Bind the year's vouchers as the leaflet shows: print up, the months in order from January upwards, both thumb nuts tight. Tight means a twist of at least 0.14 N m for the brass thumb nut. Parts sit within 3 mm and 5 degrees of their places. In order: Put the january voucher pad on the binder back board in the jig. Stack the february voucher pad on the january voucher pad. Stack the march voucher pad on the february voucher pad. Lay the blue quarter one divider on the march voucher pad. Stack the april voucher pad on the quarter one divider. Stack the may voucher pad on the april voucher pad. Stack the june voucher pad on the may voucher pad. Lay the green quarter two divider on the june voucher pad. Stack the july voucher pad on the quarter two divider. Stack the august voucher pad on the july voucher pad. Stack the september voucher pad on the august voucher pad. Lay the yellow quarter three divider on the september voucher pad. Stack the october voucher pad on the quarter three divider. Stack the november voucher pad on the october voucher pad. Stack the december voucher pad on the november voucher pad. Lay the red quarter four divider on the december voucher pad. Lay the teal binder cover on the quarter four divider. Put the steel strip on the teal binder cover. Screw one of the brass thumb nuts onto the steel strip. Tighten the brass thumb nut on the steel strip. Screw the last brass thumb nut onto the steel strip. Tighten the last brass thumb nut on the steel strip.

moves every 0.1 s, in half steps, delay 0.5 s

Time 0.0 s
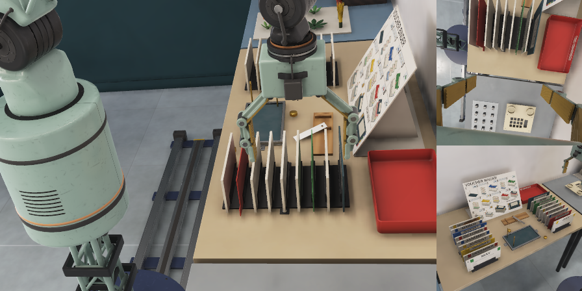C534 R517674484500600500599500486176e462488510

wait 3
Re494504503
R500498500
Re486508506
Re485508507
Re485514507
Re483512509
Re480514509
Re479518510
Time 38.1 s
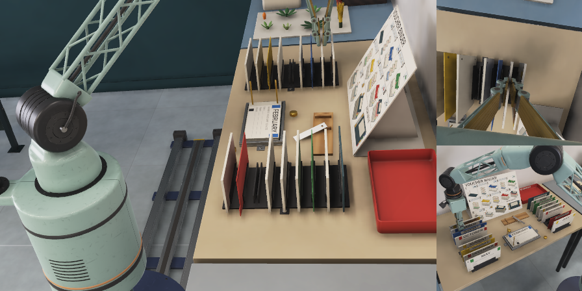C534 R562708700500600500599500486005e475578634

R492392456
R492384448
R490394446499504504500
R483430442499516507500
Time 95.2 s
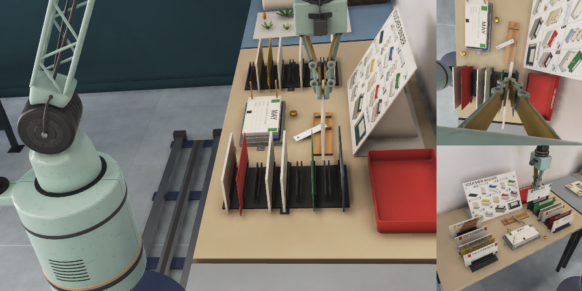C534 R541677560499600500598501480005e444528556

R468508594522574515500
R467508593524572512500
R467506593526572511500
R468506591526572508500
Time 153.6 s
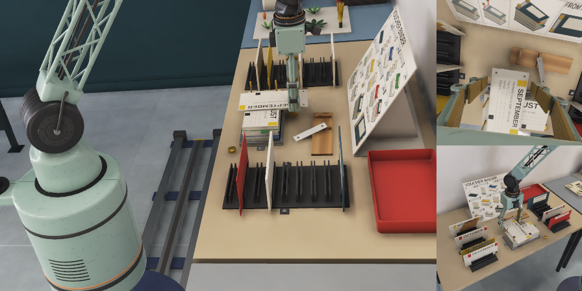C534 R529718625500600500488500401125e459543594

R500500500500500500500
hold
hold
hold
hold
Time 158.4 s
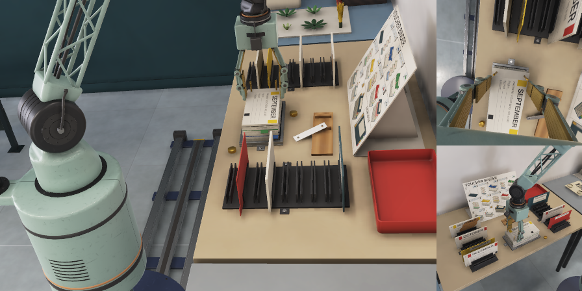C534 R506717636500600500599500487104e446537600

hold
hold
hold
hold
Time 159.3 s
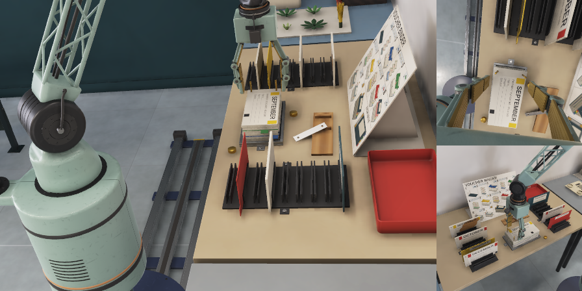C534 R506712636500600500599500487116e443534598

R515458575497500503460
R520480613499500501460
R523498635499500501460
R523500638500500500461
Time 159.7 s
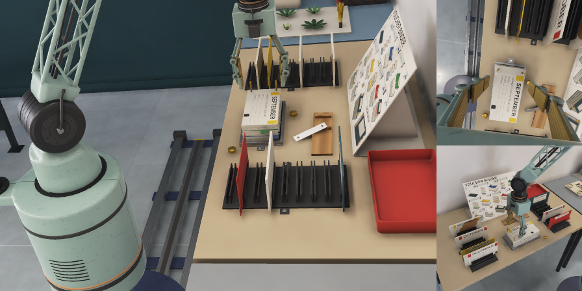C534 R505705634501600501599499487112e440532595

R525502639
R523506638
R520514632
R520526624
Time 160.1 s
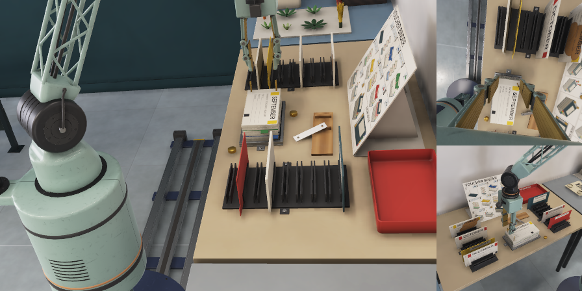C534 R509697651500600500599500486056e437532599

R518538611
R516546599
R512544580
R508536558
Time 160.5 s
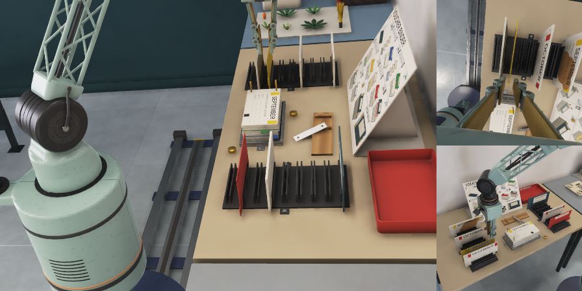C534 R513697679500600498599500486024e442541616

R504520531
hold
hold
hold
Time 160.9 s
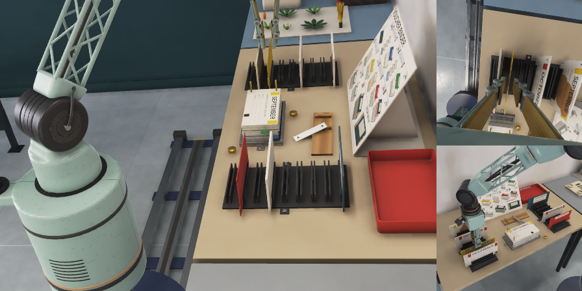C534 R516705700499600498599500486024e447553631

R500502500503500500476
hold
R500500500500500500500
hold
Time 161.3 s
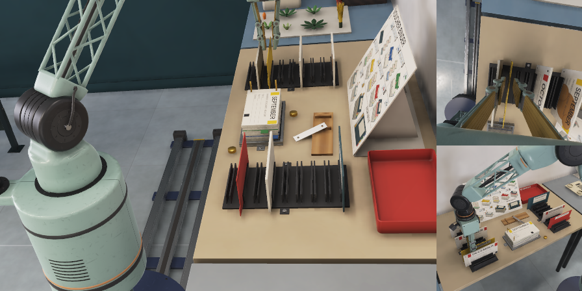C534 R517708706500600499599500486024e449558637

hold
hold
R500498500
R500478497
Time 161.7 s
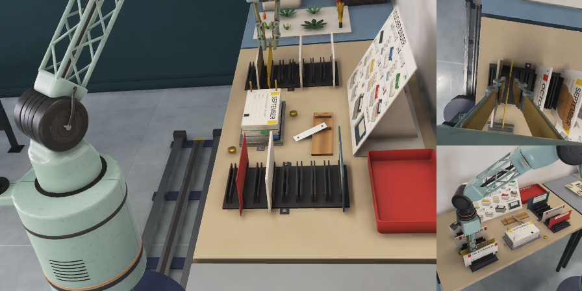C534 R517708706500600500599500486021e449557636

R498450493
R495416476
R495396459
R493386449
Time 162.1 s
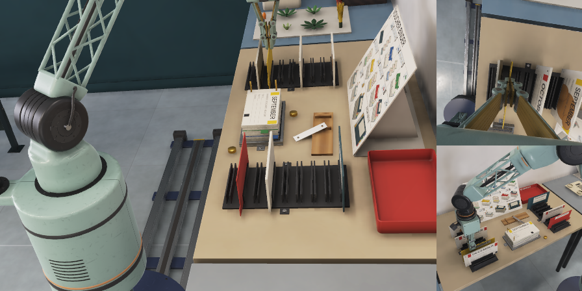C534 R517708706500600500599500486001e449557636

R495394448497502503500
R497426445497512506500
R501460438499524510500
R505490419502540516500
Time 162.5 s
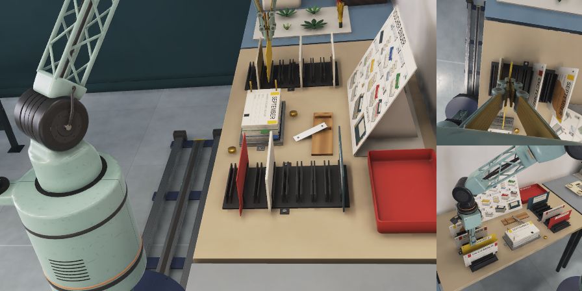C534 R516696703501600501599499486001e446552632

R508502399503556520500
R510508382509566522500
R510506377510570521500
R510508371515572519500
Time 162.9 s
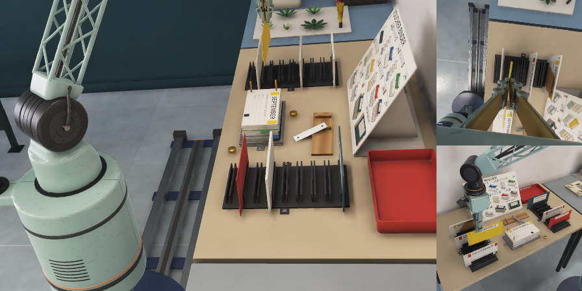C534 R516677692500600502598500481001e439541620

R508506372515572517500
R511508372516572515500
R510506374516570512500
R511508375517570508500
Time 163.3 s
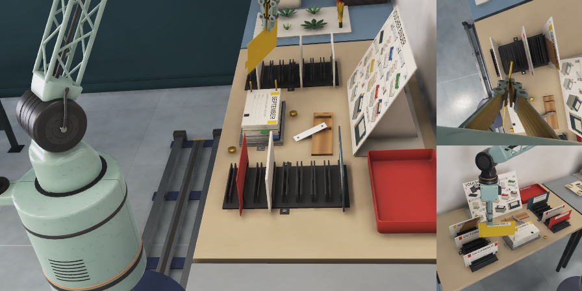C534 R517678671489599509582514444001e441537607

R508506378517568505500
R509512392517562502500
R506518415517550502500
R505538455520532500500
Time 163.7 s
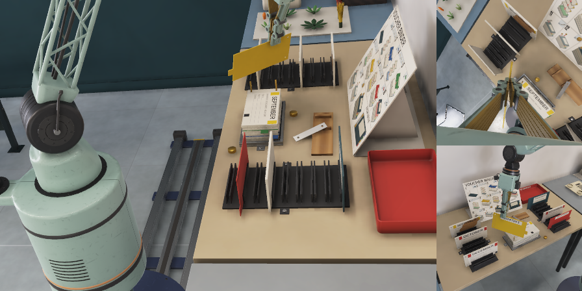C534 R519679645487595529541532414001e442531586

R502558486525516497500
R504566507525506497500
R504558510523502497500
R503548514513500498500
